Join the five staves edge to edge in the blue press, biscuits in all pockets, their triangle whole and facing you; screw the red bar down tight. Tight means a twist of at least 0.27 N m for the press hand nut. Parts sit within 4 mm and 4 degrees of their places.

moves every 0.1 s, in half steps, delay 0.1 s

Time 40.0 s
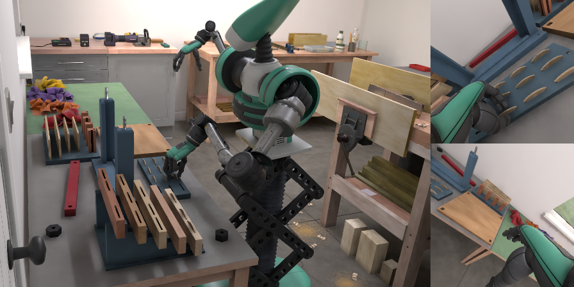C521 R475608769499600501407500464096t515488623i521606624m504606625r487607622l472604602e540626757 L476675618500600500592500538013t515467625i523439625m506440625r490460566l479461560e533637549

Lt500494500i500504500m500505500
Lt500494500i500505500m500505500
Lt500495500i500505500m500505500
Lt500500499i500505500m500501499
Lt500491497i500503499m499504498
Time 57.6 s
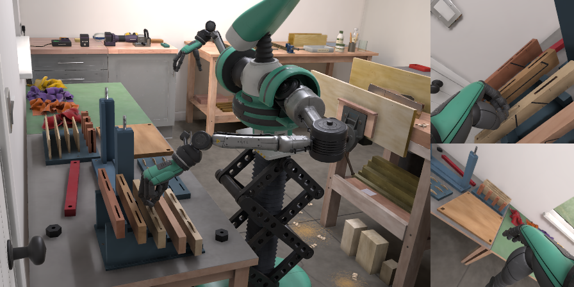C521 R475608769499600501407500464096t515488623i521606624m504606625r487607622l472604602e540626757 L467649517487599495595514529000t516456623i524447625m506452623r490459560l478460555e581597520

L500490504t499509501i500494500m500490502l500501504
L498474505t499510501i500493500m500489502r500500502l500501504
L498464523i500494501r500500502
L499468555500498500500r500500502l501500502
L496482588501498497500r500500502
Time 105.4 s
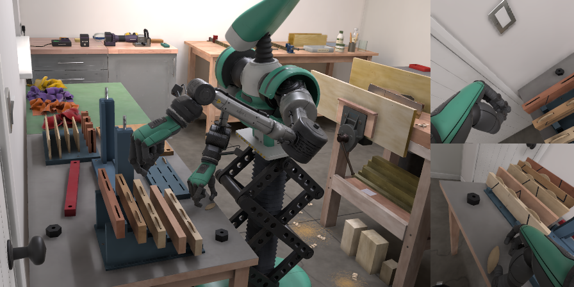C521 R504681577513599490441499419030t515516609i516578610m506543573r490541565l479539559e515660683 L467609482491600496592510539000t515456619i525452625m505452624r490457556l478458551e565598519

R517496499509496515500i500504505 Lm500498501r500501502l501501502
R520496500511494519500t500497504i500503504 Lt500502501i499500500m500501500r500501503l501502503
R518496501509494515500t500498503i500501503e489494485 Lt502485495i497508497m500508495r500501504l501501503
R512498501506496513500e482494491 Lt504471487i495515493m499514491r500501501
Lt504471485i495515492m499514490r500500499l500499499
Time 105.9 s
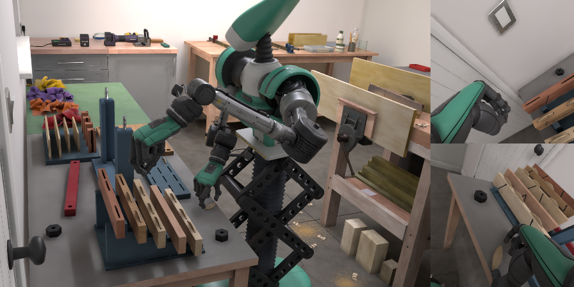C521 R508680577501600497445498417039t515510614i515584616m506544574r490540566l478539559e514659680 L467608482491600496592510539000t514458620i523452625m505452624r490458559l478459553e565598519

Lt503481491i499511495m498510494r500499497l500499498
Lt502489495i503508497m497505497
Lt500498498i500502499m497501499r499499498l500499498
Lt498507501i499496501m497497501r499499498
R500502500 Lt499508502m500497502r500499499
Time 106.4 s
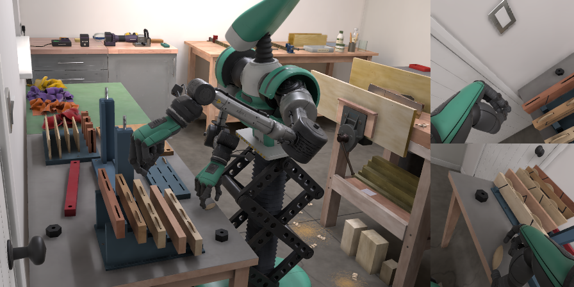C521 R508680577499600498445497417039t515509615i515584616m506544574r490540566l478539559e512659679 L467609482491600496592510539000t515456620i525451625m505452624r490457556l478458551e565598519

R499506498501500497500 Li500498501r500501502l501501502
R499510498 Lt501494498i499504499m500504498r500502504l501502503
R500510500 Lt503478491i496512495m499511493
R498510501 Lt505468483i495517491m499516489r500500501
R499508503t500501499i500499498 Lt503478489i496512494m501510494r500499497l500499498
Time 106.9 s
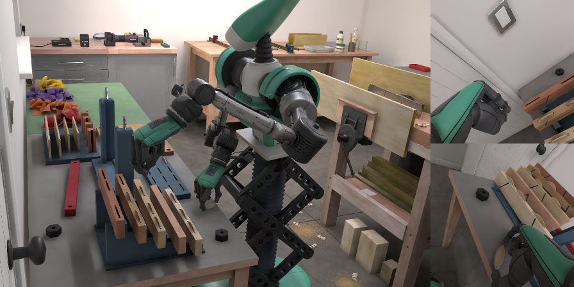C521 R508682577500600498445498417040t515509615i515584616m506544574r490540566l478539559e513659680 L467609482491600496592510539000t515453619i523452625m503455622r490458559l478459553e565598519

R499508503t500503500i500497500 Lt502489495i498509496m501505498r500499497
R499510503t500506499i500495499m500500497r500500497l501500498 Lt500497498i500505498m499501499
Rt500506499 Lt498505501i499500500m499497501r500499498l500499498
R498510501m500500497r500500497l501500497 Lt499510503i500497501m502495503
R497510499i500498500m500500497r500500497 Li500498501r500500501l501500501
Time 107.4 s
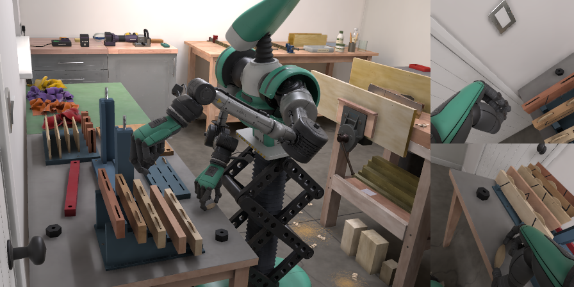C521 R508683577500600498445499417034t515513613i515579615m506544572r490540564l479540557e513659680 L467608482491600496592510539000t516454619i525451625m504454623r490457555l478458550e565598519

R498510501i500498500m500500497l500500498 Lr500501503l501501503
Rt500503500i500499499m500500497r500500497l500500498 Lt498503501i499501500m500499500r500501504l501502504
Rm500500497l500500498 Lt501486494i497509496m499507495r500501503
R498510501t500503499i500499499m500500497r500501498l500501498 Lt504472486i495515492m499514491r500500501
R498510501 Lt504471485i495515492m499515491r500499498l500499499
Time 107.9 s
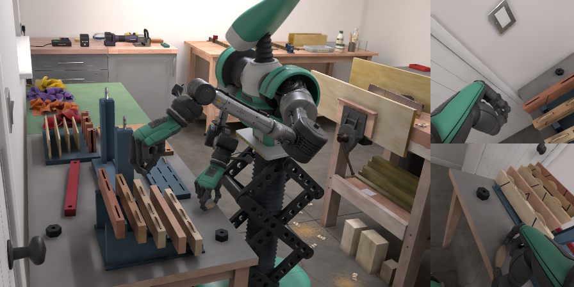C521 R508683577500600498445498417033t515513612i515578614m506544567r491540560l479540554e513659680 L467608482491600496592510539000t514458620i524453624m504452623r490458559l479460554e565598519

Ri500498499m500501498r499501498l500501499 Lt502482492i496508496m500509495l500499498
Rt500504499r499501499l500501499 Lt500491496i498504499m499506497r500499497
Rr499501499 Lt499499499i500502500m498501500l500499498
Rr500501499 Lt498508502i501498501m498497502r499499498l500499498
Li501498501
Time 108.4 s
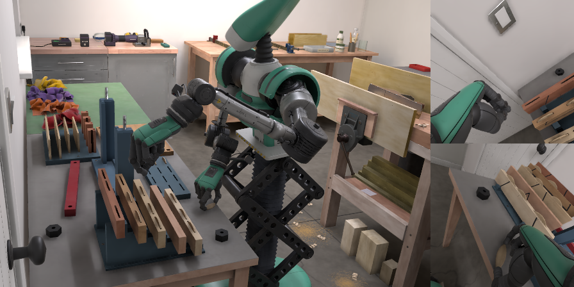C521 R508683577500600498445498417033t515514611i515578612m506545564r490542558l478541552e513659680 L467608482491600496592510539000t515456620i524451625m505452624r490457556l478458551e565598519

Lr500501501l501501501
R498504501 Lt500502500i499500500r500502503l501502503
R500500500 Lt502485494i497508497m499507496r500501504l501501503
R500494500 Lt504472487i495515493m499514491r500500502
R500486500 Lt504471485i495515492m499515490r500499499l500499499
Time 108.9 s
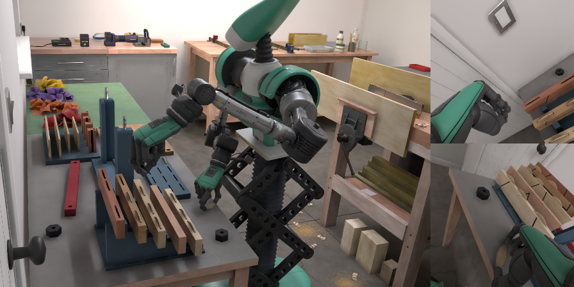C521 R508683577500600498445498417032t515515611i515578613m506545564r490542557l478541552e513659680 L467609482491600496592510539000t514457620i524452625m504453624r490458559l479459553e565598519

R495480498i501498499 Lt503482491i499511494m499509494r500499497l500499498
R489476496e480492490 Lt502490495i504508497m497505497
R484476494e468488488 Lt500499499i501502500m497501500r500499498l500499498
R483478492e465488487 Lt498507502i500496502m497497502r500499498l500499498
R487486495e476492491 Lt499508502r500500499l500500499
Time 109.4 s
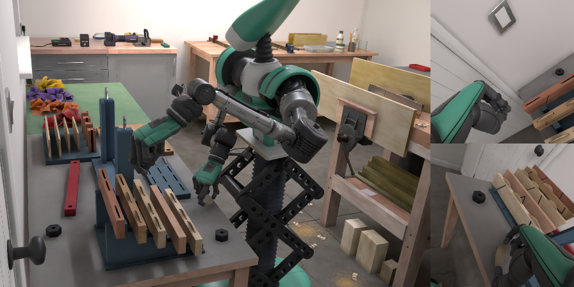C521 R506678576500600498445498417031t515515611i516578612m506545564r490542557l478541552e510658678 L467608482491600496592510539000t515456619i525451625m504452624r490457556l478458551e565598519

Lr500501502l501501502
Rt501502499 Lt501494498i498505498m500504498r500502504l501502504
Lt503478491i496512494m500511493
Lt505469484i495517491m499516489r500500501l500500501
R499498503 L500500504t504474486i496513493m500512491r500499499
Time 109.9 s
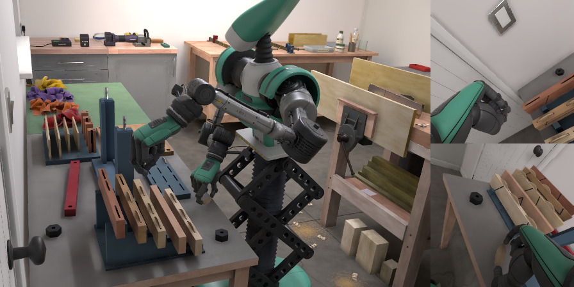C521 R505677576500600498445498417031t515515610i516578612m506545564r490542557l478541552e507657677 L467608482491600496592510539000t515455619i524453624m503455623r490458559l478460554e565598519

R492496506501498497500 L502506519502502504500t502489494i499505497m501503497r500500501l501500501
R484492512499498494500 L506512537502504510500t499508501i503491501m500489502l500500503
R473488519499498489500 L513522562503508516500t498519504i504486502m500481504r500502506l500502505
R468486526500498487500 L514528584506512522500i502487502m500483505l500501504
R459484530501498484500 L515534599506514523500i501493500m500491502r500501505l501501503
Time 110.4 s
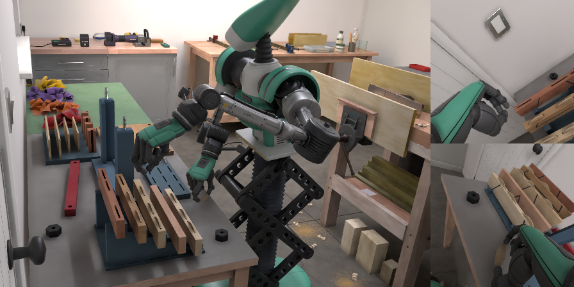C521 R501676578505600498446501416032t515515610i516578612m506545564r490542557l478541552e505657679 L468612491483599498592516536009t514464621i525439627m505441625r490459563l478460557e573597519

R454482534502498481500 L513538604509514524500t500504501i500499499m500498500r500500502
R449480537502498479500 L514540606509514524500t501500501
R448480540502498479500e459486530 L511542605509514524500i499501500m501500500r500500501
R446480540502498479500e435474537 L510542603509514524500
R445478539502498479500e432468538 L509542601509514524500t500499501
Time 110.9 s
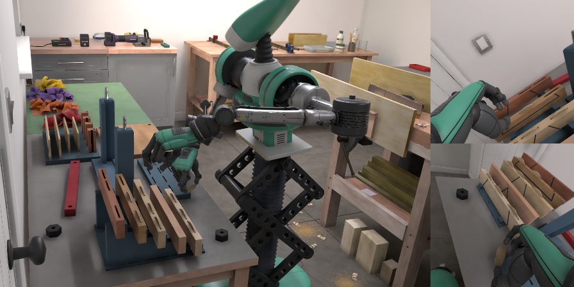C521 R490671587521598499448511415032t515515610i516578612m506545564r490542557l478541552e500656685 L471621517464593507591533526019t514471623i525436626m506437626r490460566l479461559e594581523

R449480537502498479500e453476531 L509540595508514523500i500501500m500501500e520494510
R453482533502496479500 L507536591508514523500e517522503
R459484530502496481500 L506532583507512521500t500498500i499501499m500501499
R462484527501498484500 L507530576506512517500
R464486528502498486500 L506532570505510515500
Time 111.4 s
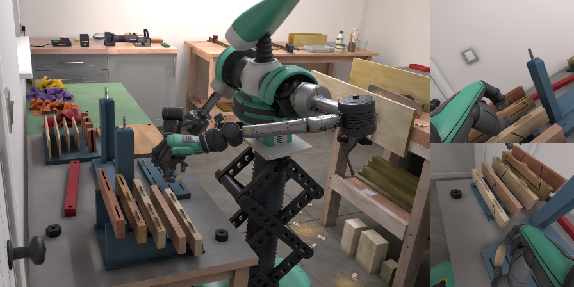C521 R479666596537593501453520414032t515515610i516578612m506545564r490542557l478541552e489650692 L472630540448583518585549519016t515469624i524438626m506438625r490460566l479461559e599581526

R464488528502498486500 L503532569505510515500
R464488528500498487500 L502530567505510515500
R465488525500500487500 L502532567505510515500
R465486525500498487500 L503534569503510516500
R467486524502498486500 L501534574503510516500
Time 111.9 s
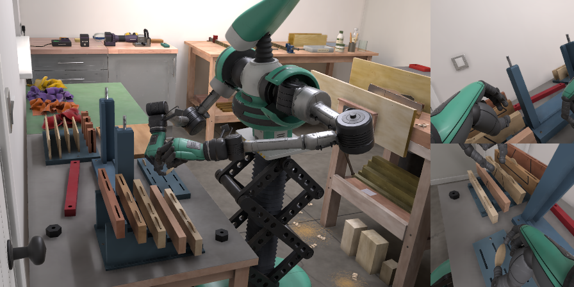C521 R470662603549587502457527414032t515515610i516578612m506545564r490542557l478541552e485648695 L473637559438574527578561514016t515468624i523438625m506438625r490460566l479461559e599594525

R467488524502498486500 L502534576504512518500
R467490524502498486500 L500538586505514520500
R467488524500498487500 L501542597506516523500e403492472
R473490519499498489500 L500546604508516523500e390514476
R481494516501500493500 L500546604508516523500e389542490
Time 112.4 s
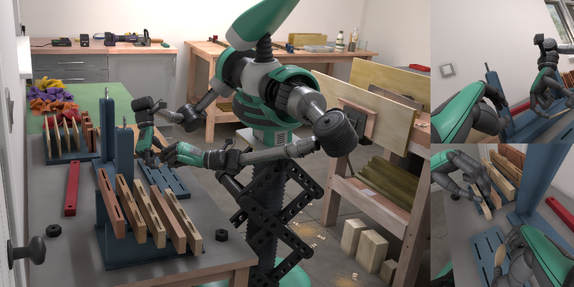C521 R462659609559581504462532413032t515515610i516578612m506545564r490542557l478541552e482645696 L473647581430560538568573509016t515468624i523438625m506438625r490460566l479461559e580594520

R490494507500500496500 L498536591506514522500e410554500
R497498503 L497532574504512518500e431556508
L487526548502506510500e450546510
L479518527502502504500e460526508
L485512509
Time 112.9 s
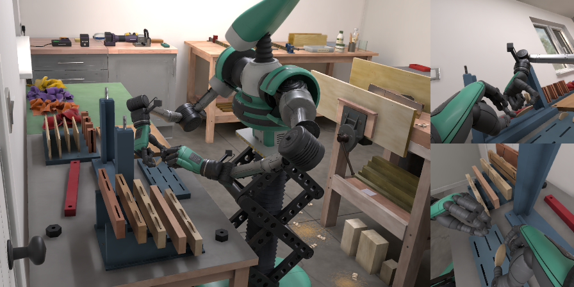C521 R461659610560580504463533413032t515515610i516578612m506545564r490542557l478541552e481645696 L471653598426550545558581507016t515468624i523438625m506438625r490460566l479461559e564604520

L495504503
hold
hold
hold
L501498513502500499500
